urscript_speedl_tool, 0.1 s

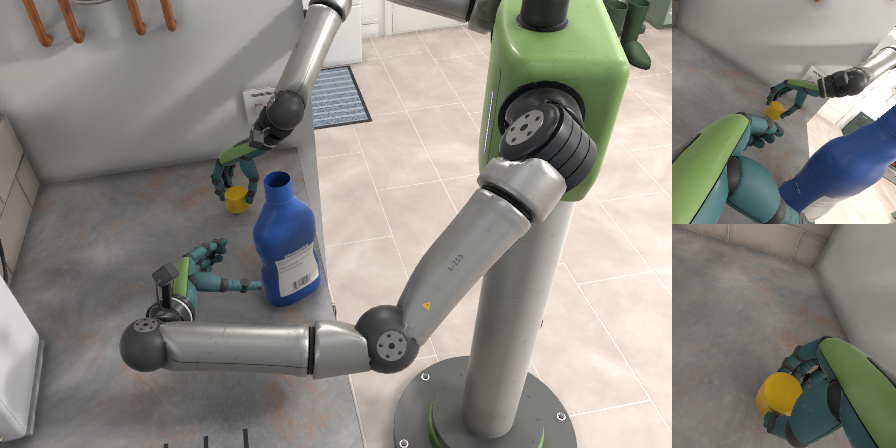R -252 809 977, -8 97 -24, -96 -1 29, 41, tips 15 20 124, 21 76 126, 3 76 125, -12 69 122, -27 86 110. L -203 721 691, 76 34 55, 59 -1 -81, 96, tips 15 12 123, 21 -106 124, 4 -106 125, -13 -107 122, -28 -104 102. Camera 1761, -4 68 73, 100 5 0

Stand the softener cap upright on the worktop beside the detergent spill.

speedl(in_tool([-0.008, -0.001, 0.036, 0.00, 0.00, 0.00]), a=5) # right
rq_move(185) # right
set_thumb([0.000, 0.000, 0.000]) # right
set_index([0.000, 0.000, 0.000]) # right
set_middle([0.000, 0.000, 0.000]) # right
set_ring([0.000, 0.000, 0.000]) # right
set_little([0.000, 0.000, 0.000]) # right
speedl(in_tool([0.000, 0.000, 0.000, 0.00, 0.00, 0.00]), a=5) # left
rq_move(0) # left
set_thumb([0.000, 0.000, 0.000]) # left
set_index([0.000, 0.000, 0.000]) # left
set_middle([0.000, 0.000, 0.000]) # left
set_ring([0.000, 0.000, 0.000]) # left
set_little([0.000, 0.000, 0.000]) # left
